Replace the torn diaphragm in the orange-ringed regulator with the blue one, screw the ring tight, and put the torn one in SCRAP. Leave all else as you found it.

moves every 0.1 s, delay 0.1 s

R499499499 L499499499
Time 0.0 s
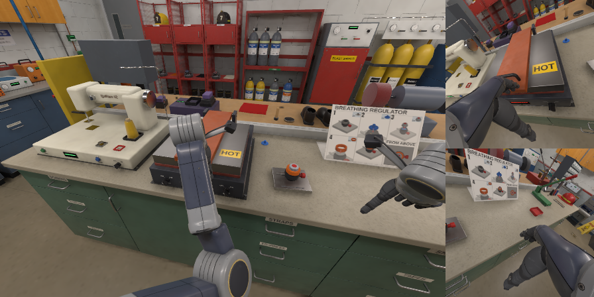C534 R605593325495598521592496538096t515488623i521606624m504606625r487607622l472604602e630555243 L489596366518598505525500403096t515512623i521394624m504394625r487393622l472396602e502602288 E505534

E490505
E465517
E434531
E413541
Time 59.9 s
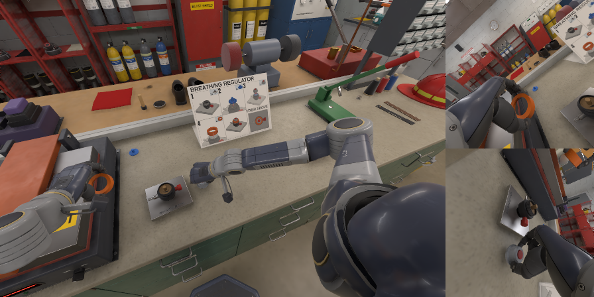C547 R482655348496592538400500490021t515522624i515571625m506545563r490542556l478541551e581577328 L415609318491591540526541412052t515489624i524421626m506421626r490457556l478458551e376550218 E478547

hold
R501500499
hold
hold
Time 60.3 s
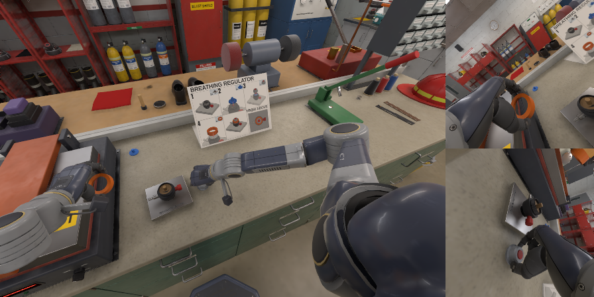C547 R482659348496592538400500490021t515522624i515571625m506545562r490542556l478541551e581579328 L415609318491591540525541412052t515489624i524421626m506421626r490457556l478458551e376550218 E478547

Rt501507499i501493499
R501499500500498500500t499500500i500499500
Rt500499500i500502500
R500498500500498500500t500498500i500503500
R500491498t500497500i500504500
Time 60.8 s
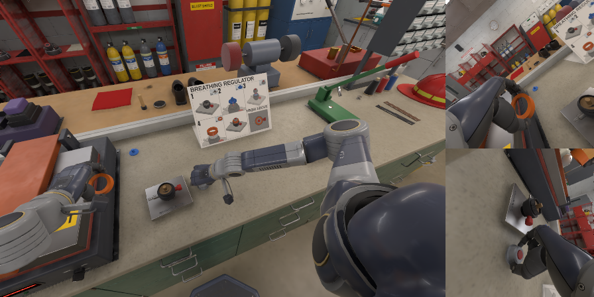C547 R482658348496592538401500488024t514520625i515573626m506545562r490542556l478541551e580577329 L415609318491591540525541412052t515489624i524421626m506421626r490457556l478458551e376550218 E478547

R501482498t500495500i500504500m500499503r500499502l500499501
R500471498m500499506r500497503l501497503e498472505
R497462498500499500500t501498500r500499506l500498505e496463506
R489459494501497500500m500500506r500500504e490463506
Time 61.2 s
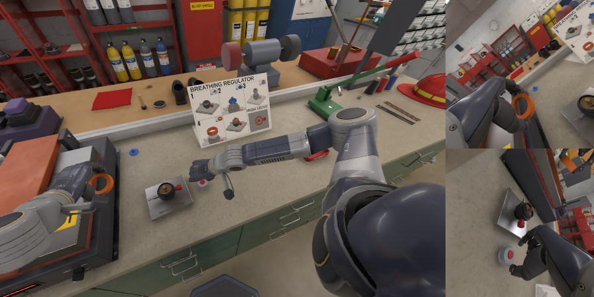C547 R482648348495592538401500487030t514515625i515577626m506544567r490540559l479539553e580569330 L415609318491591540525541412052t515489624i524421626m506421626r490457556l478458551e376550218 E478547

R480462490501495500500m500500505r500499503l500500502e485468507
R470471486500493500500m500499505r500500502l501500502e476480509
R463482484500492500500r500500502e469490511
R461491483501492500500r500500502l501500502e464496511
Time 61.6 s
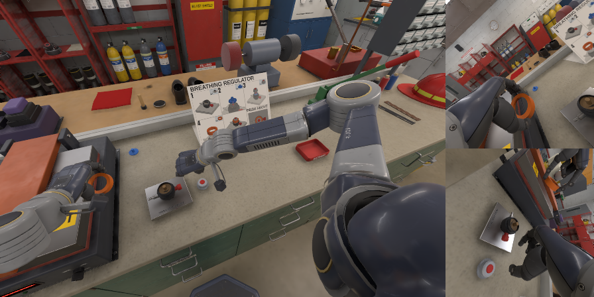C547 R471633344492592538402500479030t515515625i515577626m506543573r490540563l479539557e574556333 L415609318491591540526541412052t515489624i524421626m506421626r490457556l478458551e376549218 E478547

R463497483501492500500r500500502l500500502e464501509
R467500485500492501500r500500502e469505507
R472499487500493501500e474503505
R479500489501495501500e479502503
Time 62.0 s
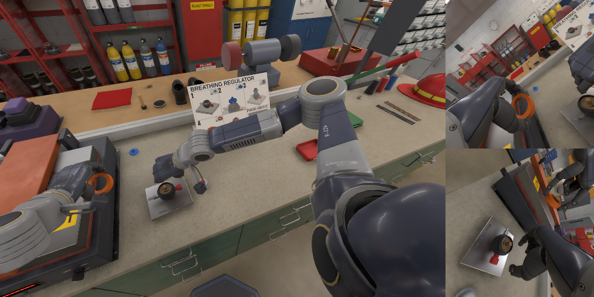C547 R455633337487592537406500467030t515515625i515577626m506543574r490540566l479539559e559556337 L415609318491591540526541412052t515489624i524421626m506421626r490457556l478458551e376550218 E478547

R485500492501496500500
R492499496
hold
R501499499500500501500
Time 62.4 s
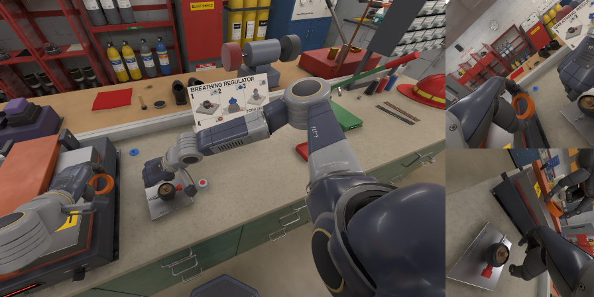C547 R449633335486592538407501463030t515515625i515577626m506543574r490540566l479539559e551557338 L415610318491591540526541412052t515489624i524421626m506421626r490457556l478458551e376550218 E478547

hold
R501501498t500505500i500496500
R501506499t500512500i500488500
R501511499t500504499i500496499
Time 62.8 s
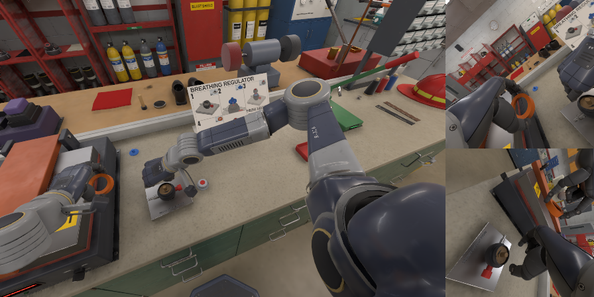C547 R449634334485591538407500463026t515518625i515575626m506543574r490540566l479539559e551557338 L415610318491591540525541412052t515489624i524421626m506421626r490457556l478458551e376550218 E478547

R501514499t500501500i500498500
R502515500t500503500i500496500
R502514500t500503500i500496500
R501511499t500505500i500496500
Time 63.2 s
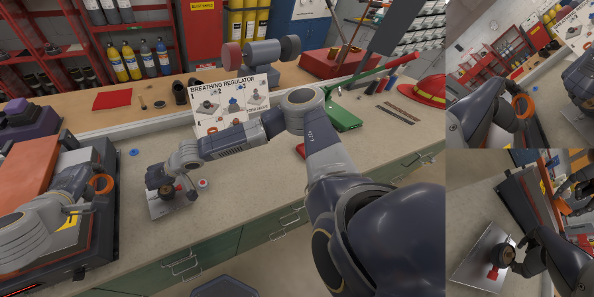C547 R449640335485592538407500463017t515524624i516568626m506543574r490540566l479539559e551562338 L415610318491591540526541412052t515489624i524421626m506421626r490457556l478458551e376550218 E478547

R501508499t500503499i500496499
R501505500t500508498i500491498m500500498r500501498l500501499
R501503499t500501500i500499500m500501500r500501500l501500500
Rt500504499i500496499m500500499r500500499l500500499
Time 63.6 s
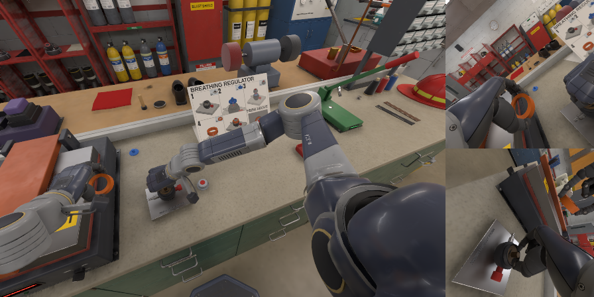C547 R449643335485591538407500463007t515530623i516561624m506543573r490540565l478539559e551565338 L415610318491591540526541412052t515489624i524421626m506421626r490457556l478458551e376550218 E478547

Rt500498501i500502501m500500501r500500501l500500501
Ri500504501m500500501
Rt500500501i500500501r500500501
Rt500504500i500496500
Rt500505500
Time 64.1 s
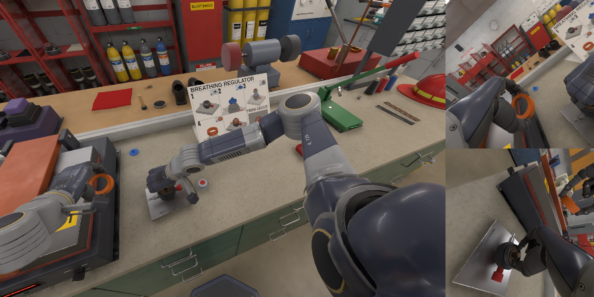C547 R449644335485591538407500463010t515529624i516564625m506543574r490541566l478539560e550565338 L415610318491591540526541412052t515489624i524421626m506421626r490457556l478458551e376550218 E478547

Ri500495500
Rt499504500i500496500
Rt500499500i501495500
Rt500503499i500497499
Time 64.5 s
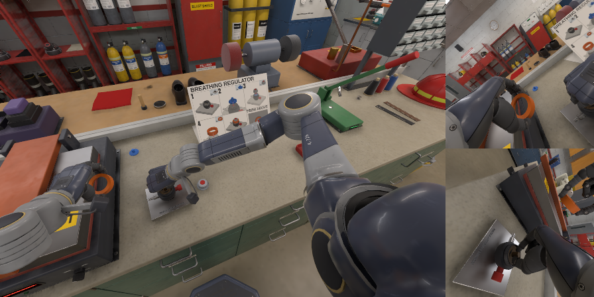C547 R449644335485591538407500463003t515533624i516558626m506544574r490540566l478539560e550565338 L415610318491591540526541412052t515489624i524421626m506421626r490457556l478458551e376550218 E478547

Rt501509497i501492497m500500498r500500498l501500498
Rt502515495i502489495m500500497r500500497
Ri502488495m500500497r500500497l501500497
R502498499t501514496m500500497r500500497
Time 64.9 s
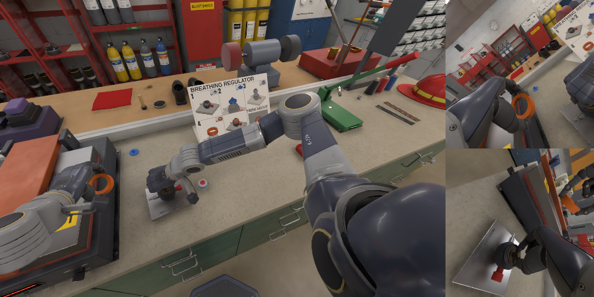C547 R449644335485591538407500463002t515534624i516557625m506544572r490540564l479539558e551565338 L415610318491591540526541412052t515489624i524421626m506421626r490457556l478458551e376550218 E478547

R502490499i502487495m500500497r500500497l500500498e500489501
R503480501m500500497r500500497l500500498
R513476506500503500500m500500497r500500497l500500498
R526477512500507500500
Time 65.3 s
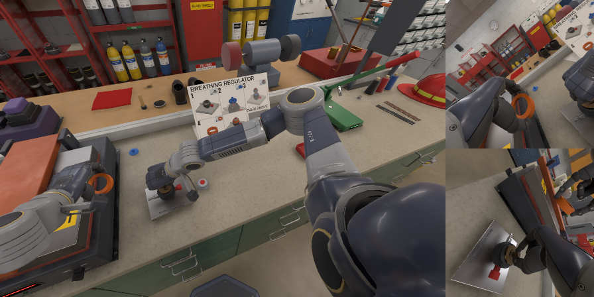C547 R449639335485591538407500463001t515534624i516557625m506544569r490540561l479539555e551560338 L415609318491591540526541412052t515489624i524421626m506421626r490457556l478458551e376550218 E478547

R537486518500511500500t502514496m500500497r500501497l500501498
R543496522500512500500e538496492
R545500524500513501500m500500497l500501498e537495490
R545500524500513500500r499501499e536495488
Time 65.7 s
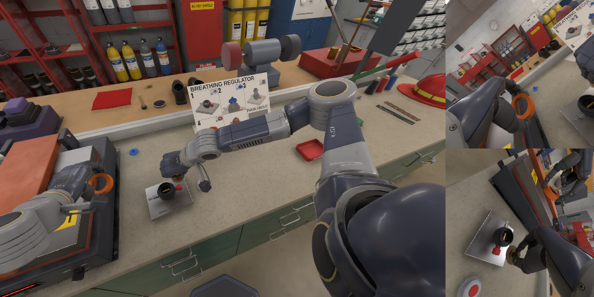C547 R464632343491591539403500477001t515534624i516557625m507544565r491541557l479540553e566556336 L415609318491591540526541412052t515489624i524421626m506421626r490457556l478458551e376549218 E478547

R545500523500513500500
R545500524500513500500
R544500524500512500500m500501499r500501499l500501499
R544504523500512499500
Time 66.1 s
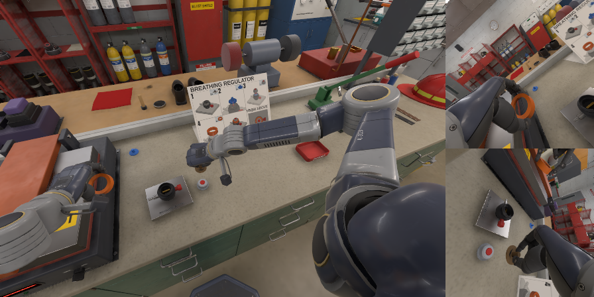C547 R484633354498591540400499497001t515534624i516557625m507544564r490542557l478541552e583556329 L415609318491591540526541412052t515489624i524421626m506421626r490457556l478458551e376550218 E478547

R541513522500512499500e521507486
R536524519500511500500e516515489
R525534513500507500500e511527493 Le500500502
R513539507500504500500e504536496
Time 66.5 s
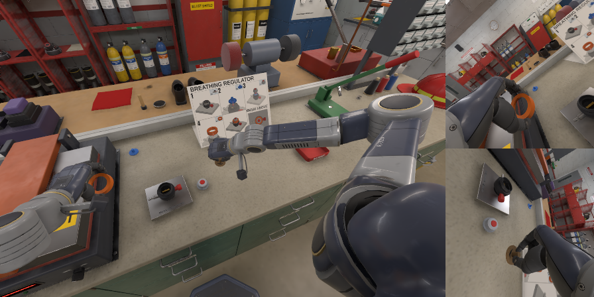C547 R502639364505592540401500514002t515534624i516557625m507545563r490542556l478542551e593558322 L415609318491591540525541412052t515489624i524421626m506421626r490457556l478458551e376550218 E478547

R505536502
R502530499
R501522499
R500516499
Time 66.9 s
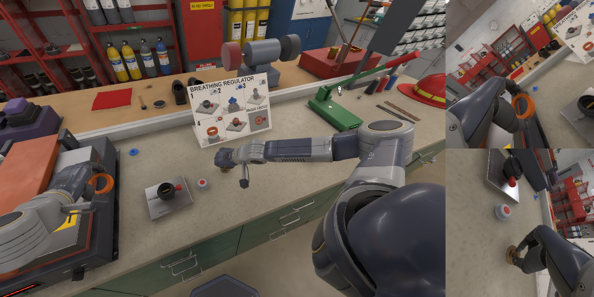C547 R506655366507592539402500518002t515534624i516557625m507545563r490542556l478542551e594572320 L415609318491591540525541412052t515489624i524421626m506421626r490457556l478458551e376550218 E478547

R500508498
hold
R500499499
hold
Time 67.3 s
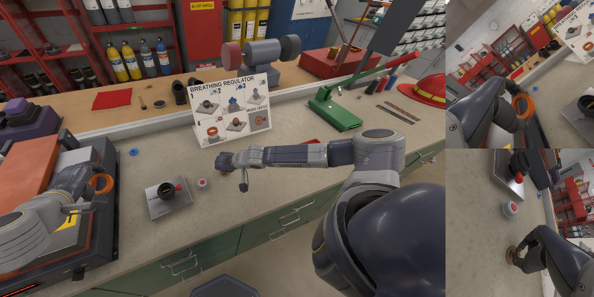C547 R506659366507592539402500518002t515534624i516557625m507545563r490542556l478542551e594577320 L415609318491591540525541412052t515489624i524421626m506421626r490457556l478458551e376550218 E478547

hold
Rt503514495i502488496r500501500
hold
R500499499
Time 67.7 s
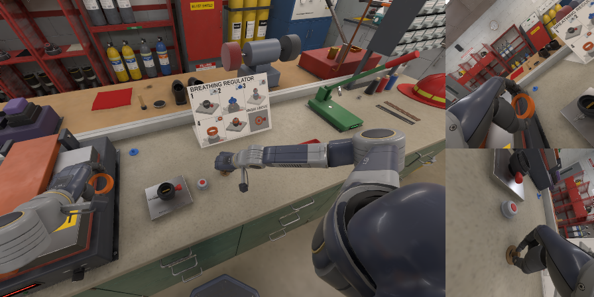C547 R506659366507592539402500518002t516535624i516557625m507545563r490543556l478542551e594577320 L415609318491591540525541412052t515489624i524421626m506421626r490457556l478458551e376550218 E478547

hold
hold
R500499499500499500500t501506498i501493498
R500499499500498500500t499500500i500499500
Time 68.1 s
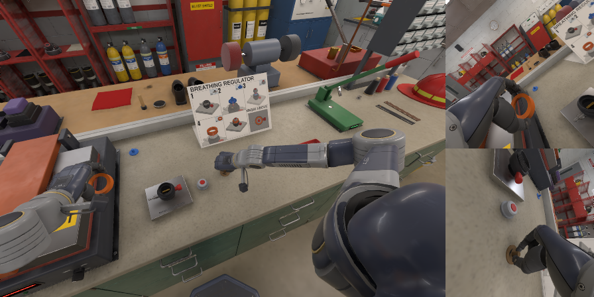C547 R505659366507592539402500518001t516535624i516558625m507545563r490543556l478542551e594577320 L415609318491591540525541412052t515489624i524421626m506421626r490457556l478458551e376550218 E478547

R500500499500498500500t500499500i500501500
R500498499500498500500t500498500i500503500
R501490499t500497500i499504500
R500479499t500492500i499509500m500500502r500499502l500499501
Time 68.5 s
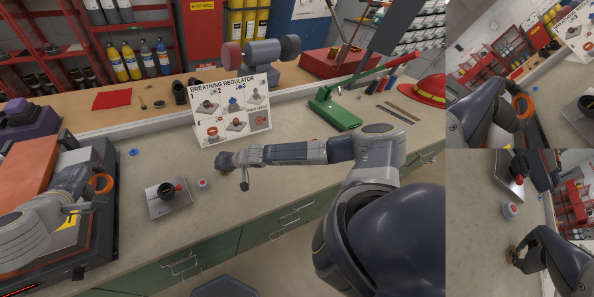C547 R505658366506592540401500515005t516533624i516560626m507545563r490543556l478542551e593574321 L415609318491591540525541412052t515489624i524421626m506421626r490457556l478458551e376550218 E478547

R492468499500499500500m500501504r500500504l501497503
R482463500501497500500m500499504r500499504l501498505
R467471501501496500500t499498500m500498507
R455484501500494500500r500497504l500500502e462488523
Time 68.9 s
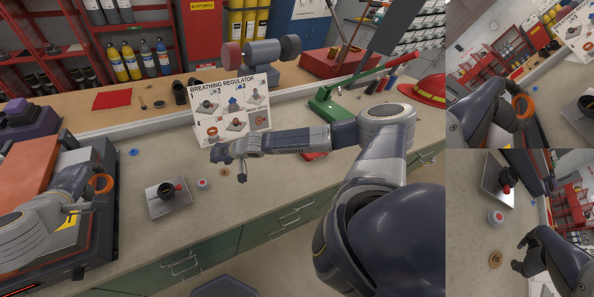C547 R499645366504591541401499512016t516525624i515569626m507545567r490542560l479539555e591563324 L415609318491591540525541412052t515489624i524421626m506421626r490457556l478458551e376550218 E478547

R449492502501493500500m499501504r500498504l500501503e455493524
R448494503501494500500m499500502r500499505e456499520
R449494502501494500500m500500502r500500502l500500502e454500517
R449493501501493500500m500500502r500500502
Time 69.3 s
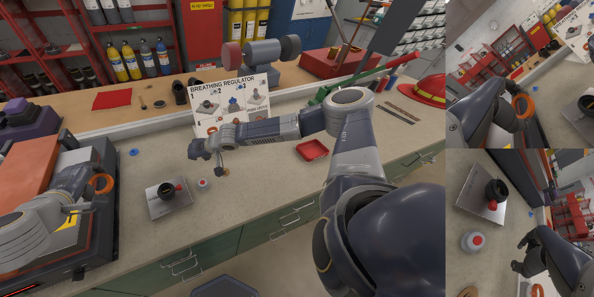C547 R477641368501591541400500502017t515525624i515569626m506544572r490540565l478540558e574560333 L415609318491591540526541412052t515489624i524421626m506421626r490457556l478458551e376550218 E478547

R449493501501493500500l500499501
R450494502501494501500m500500501
R451493502502494501500l501500501
R452494502502494500500
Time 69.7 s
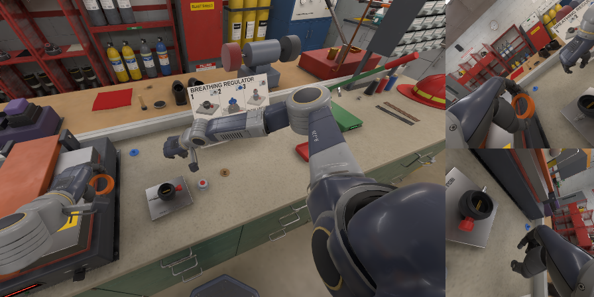C547 R454639369497591542400500492017t515525624i515569626m506543574r490540566l478539559e554561338 L415610318491591540526541412052t515489624i524421626m506421626r490457556l478458551e376551218 E478547

R457494502501494500500e463511498
R464495501501495501500e467509497
R472496501501496501500
R480496501
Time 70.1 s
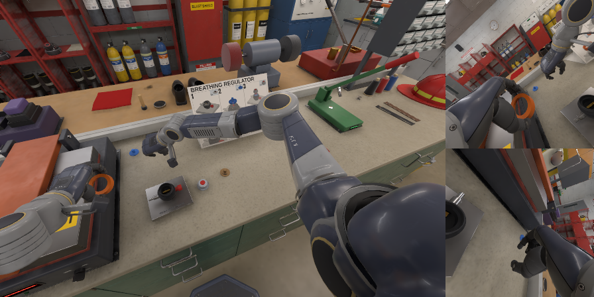C547 R435637370493590543401500484017t515525624i515569626m506543574r490540567l479539560e538564337 L415610318491591540526540412052t515489624i524421626m506421626r490457556l478458551e376550218 E478547

R490497500
hold
hold
hold
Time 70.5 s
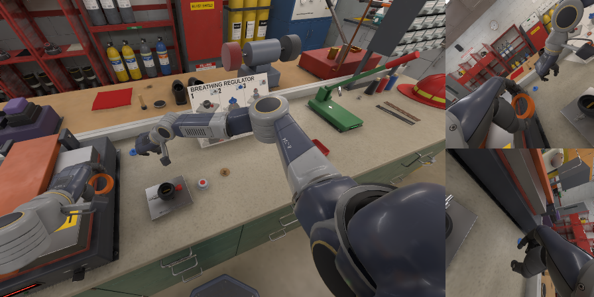C547 R431636370493590543401500483017t515525624i515569626m506543574r490540567l479539560e532567336 L415609318491591540526541412052t515489624i524421626m506421626r490457556l478458551e376550218 E478547

R502499500500499500500
hold
hold
R503499500 L503499500 B500500501
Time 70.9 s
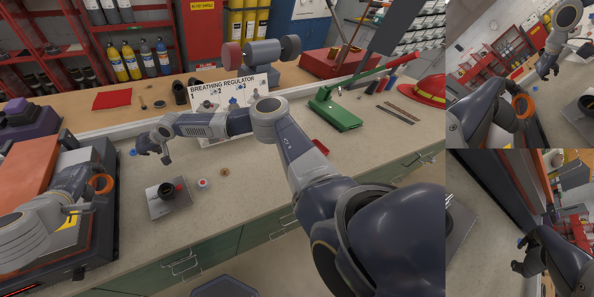C547 R431636370492590543402500482017t515525624i515569626m506543574r490540567l479539560e532567336 L415609318491591540526541412052t515489624i524421626m506421626r490457556l478458551e376550218 E478547

R504499500500501501500 L504499501501501501500 B500500502
R505499501 L504499502 B500501504
R507499502500501500500 L505500502500501500500 B500501505
R508499501 L506500503 B500501506
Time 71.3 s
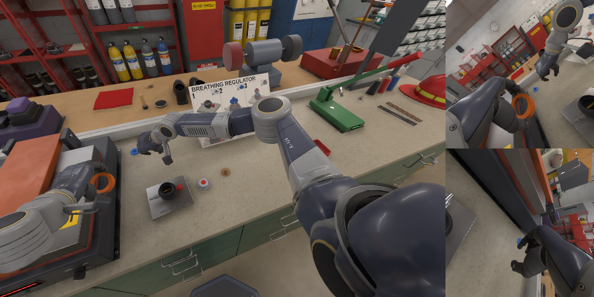C547 R432636371492590543401500483017t515525624i515569626m506543574r490540567l479539560e534567336 L416609319491591540524541412052t515489624i524421626m506421626r490457556l478458551e376551219 E478547

R509499502501502500500 L507499504500501500500 B501501507
R511499503 L508499504500502500500e501497511 B501501508
R512499504500502500500 L508499505500502500500 B500501509
R514500505500502500500 L510499506500502500500 B500501510
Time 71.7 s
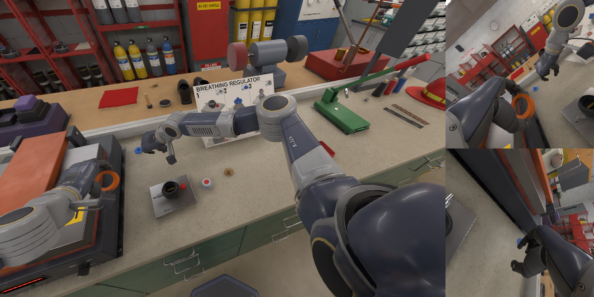C547 R436636373493590544401500485017t515525624i515569626m506543574r490540567l479539560e537566337 L419609321492591540523541412052t515489624i524421626m506421626r490457556l478458551e376551223 E478547

R515499504500502500500 L511499505500502500500 B501502511
R515499504500502500500e510497501 L512499506500503500500 B501502512
R516499506500503500500e510495501 L511500508500503500500t500480497m500510498 B500502513
R518499506500503500500e512497501 L512499508500503500500 B500502514
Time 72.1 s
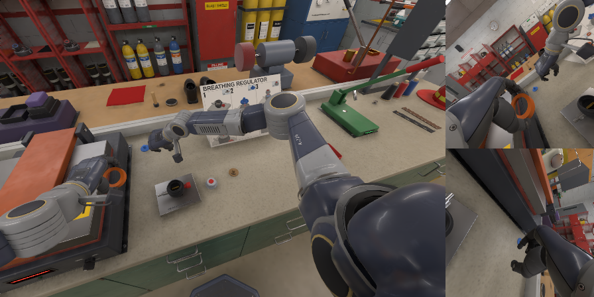C547 R442636375495590544401500489017t515525624i515569626m506543574r490540567l479539560e542565338 L423609324494591540519541411052t515489624i524421626m506421626r490457556l478458551e376551228 E478547

R520499505500503500500e512497501 L515499507500503500500 B501502515
R521499505500503500500 L515499508501503500500 B501502516
R521499506500504500500 L515499509501503500500 B500502516
R522500506500504500500 L516499509500504501500 B500503517
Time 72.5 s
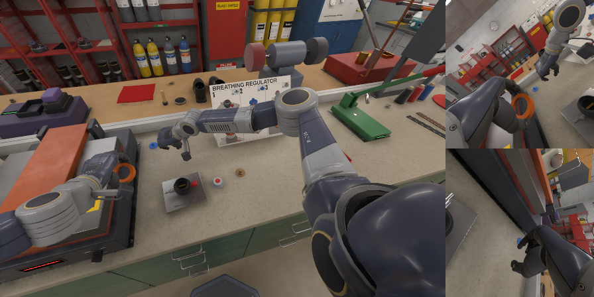C547 R451636378497590544400500494017t515525624i515569626m506543574r490540567l479539560e548563338 L429609328496591541515541410052t514488624i524421626m507420626r490457556l478458551e376552235 E478547

R524500506500504500500 L518499508500504501500e504498520 B501503518
R525500505500504500500 L518500508500504500500e505498520 B501503519
R525499506500504500500 L518500509500504500500 B501503520
R526499506500504500500e516496498 L519499510500504500500 B501503521
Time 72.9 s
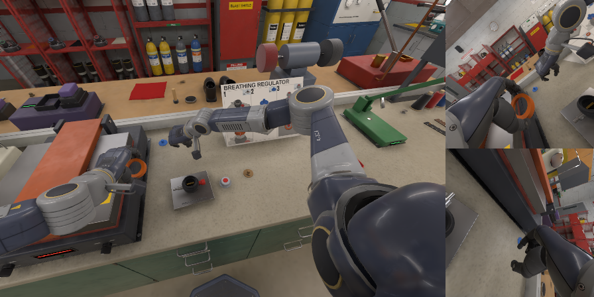C547 R461636381500590544400500500017t515525624i515569626m506543574r490540567l479539560e556561337 L436609332498591541509541409052t514488624i524421626m507420626r490457556l478458551e378552243 E478547

R527499505500504500500e517494497 L520499509500504500500 B501503521
R528499504500504500500 L521499509500505500500 B501503522
R528499504500505500500 L521499509500505500500 B501503522
R529499504500505500500 L522499508501505500500t502480497i498509498e508502519 B501503523
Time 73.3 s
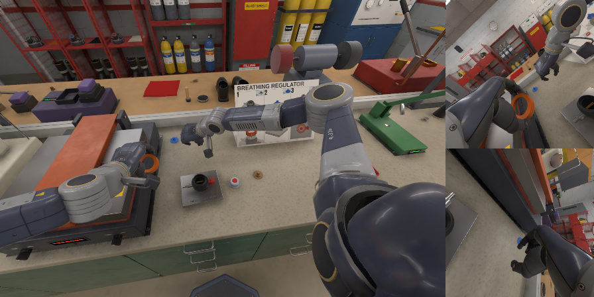C547 R473636384502590544400500506017t515525624i515569626m506543574r490540567l479539560e565559335 L445609337500591541503541409052t514488624i524421626m507420626r490457556l478458551e381553252 E478547

R530500503500504500500 L523500508501505499500e509501519 B501503523
R530500503500505500500 L523500508500504499500e509502519 B501503523
R530500502500505499500 L523499508500505500500e512502520 B501504524
R531499502500505499500 L523499508500505500500 B501504524
